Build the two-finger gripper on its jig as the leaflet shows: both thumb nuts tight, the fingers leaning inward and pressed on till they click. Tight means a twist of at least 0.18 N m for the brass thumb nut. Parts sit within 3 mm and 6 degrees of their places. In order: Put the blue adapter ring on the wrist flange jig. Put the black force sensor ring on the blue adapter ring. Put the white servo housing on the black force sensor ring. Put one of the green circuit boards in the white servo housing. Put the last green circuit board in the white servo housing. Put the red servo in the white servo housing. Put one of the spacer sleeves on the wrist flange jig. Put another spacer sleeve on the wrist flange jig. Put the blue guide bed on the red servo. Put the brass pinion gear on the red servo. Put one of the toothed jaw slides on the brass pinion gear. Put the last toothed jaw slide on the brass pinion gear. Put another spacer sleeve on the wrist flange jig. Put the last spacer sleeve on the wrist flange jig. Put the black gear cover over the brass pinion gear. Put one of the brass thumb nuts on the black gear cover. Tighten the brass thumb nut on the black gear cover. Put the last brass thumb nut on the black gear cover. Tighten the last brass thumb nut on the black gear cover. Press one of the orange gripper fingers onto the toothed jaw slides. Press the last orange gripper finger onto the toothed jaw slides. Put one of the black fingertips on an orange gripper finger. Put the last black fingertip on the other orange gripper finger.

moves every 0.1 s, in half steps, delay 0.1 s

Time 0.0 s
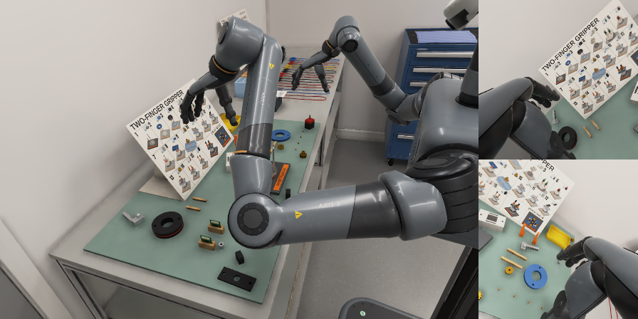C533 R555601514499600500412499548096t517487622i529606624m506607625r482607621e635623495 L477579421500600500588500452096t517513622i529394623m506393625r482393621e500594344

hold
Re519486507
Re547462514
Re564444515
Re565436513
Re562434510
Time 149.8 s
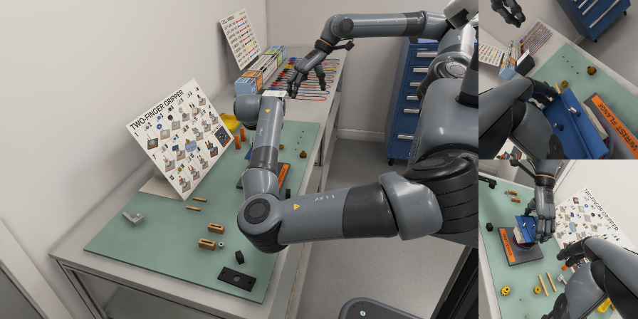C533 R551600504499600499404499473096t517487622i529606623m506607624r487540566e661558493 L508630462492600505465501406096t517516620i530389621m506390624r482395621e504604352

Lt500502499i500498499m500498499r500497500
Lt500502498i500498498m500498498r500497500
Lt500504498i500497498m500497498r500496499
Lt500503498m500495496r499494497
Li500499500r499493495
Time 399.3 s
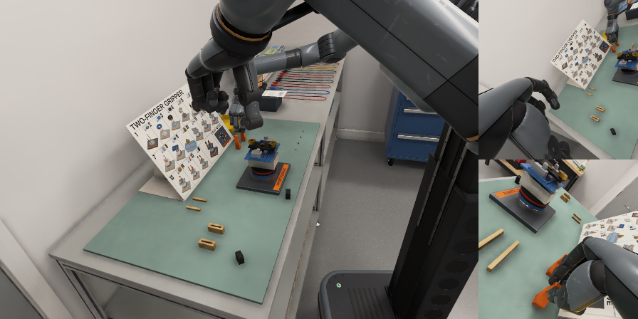C533 R489645527498600496465496406002t517536623i524554625m506554624r487540564e577573530 L493547350500600500565500424032t517487609i527421610m506456575r487460567e576546298

R500488500r500500497
R500476500i499482492r500500497
R499464502r500500497
R500458500
R500462500r500501498
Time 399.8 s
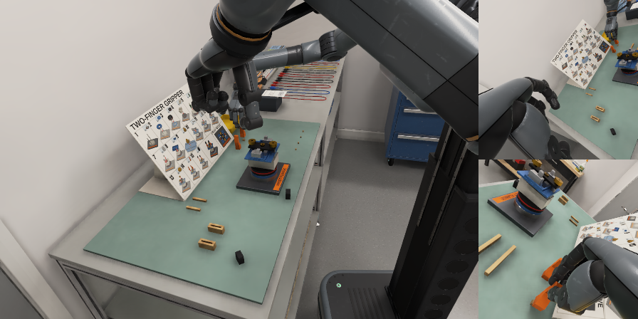C533 R489639527498600496465496406002t517536623i524554625m506554624r487540559e578572532 L493547350500600500565500424032t517487609i527421610m506456575r487460567e576546298

R500470500
R500482500
Rr500501499
hold
hold
R507490481
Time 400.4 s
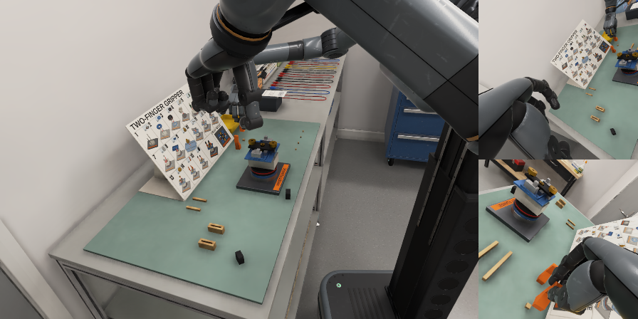C533 R489633527498600496465496406002t517536623i524554625m506554624r487542557e580570534 L493547350500600500565500424032t517487609i527421610m506456575r487460567e576546298

R515478460
R521466443
R525460430499500497500e537492516
R528456420e534488517
R529454416
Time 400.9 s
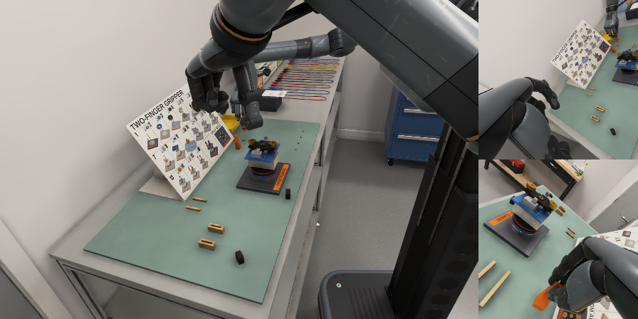C533 R493627516499600496465496406002t517536623i524554625m506554624r487542557e587570537 L493547350500600500565500424032t517487609i527421610m506456575r487460567e576546298

R528452418497500496500
R528452418
R529454416
R529454416499500497500
R528452416
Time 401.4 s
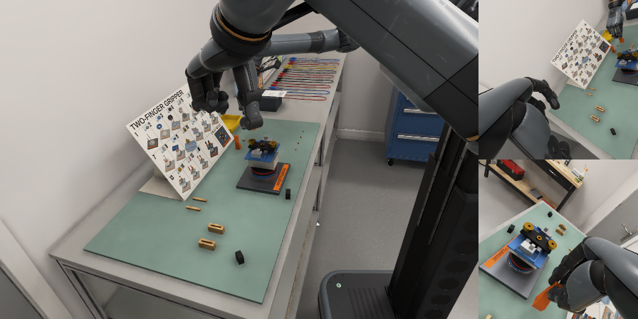C533 R502614493501600496465496406002t517536623i524554625m506554624r487542557e593567540 L493547350500600500565500424032t517487609i527421610m506456575r487460567e576546298

R527456417499500497500
R526466424
R522478435
R515502460498500499500
R507522486
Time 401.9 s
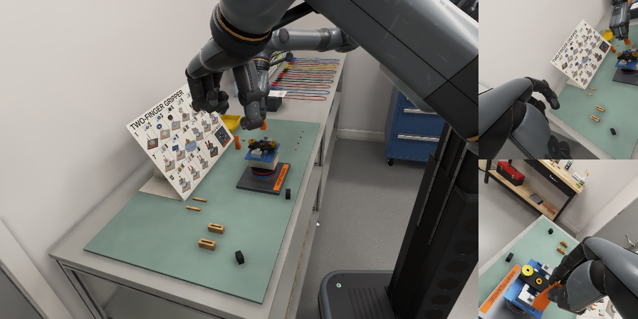C533 R510604470503600496465497406002t517536623i524554625m506554624r487542557e592568539 L493547349500600500565500424032t517487609i527421610m506456575r487460567e576546298

R502518496
R500506500t506529487i498481491m500488494r500501499
hold
hold
R500506500
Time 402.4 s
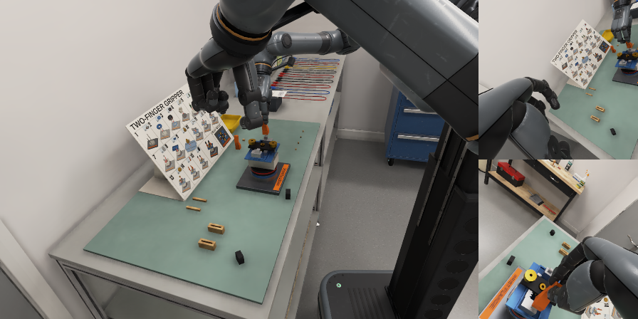C533 R510607470503600495465497406002t517536623i524554625m506554624r486543557e592569539 L493547350500600500565500424032t517487609i527421610m506456575r487460567e576546298

R500514500500502500500
R500516500
R502512501
R502508501
hold
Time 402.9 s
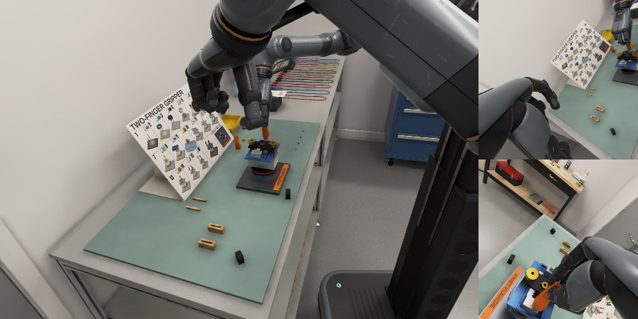C533 R510610470503600495464497407002t517536623i524554625m506554624r486543556e593570538 L493547350500600500565500424032t517487609i527421610m506456575r487460567e576546298

hold
hold
R500506500499500502500
R499512502499498502500
R499512502
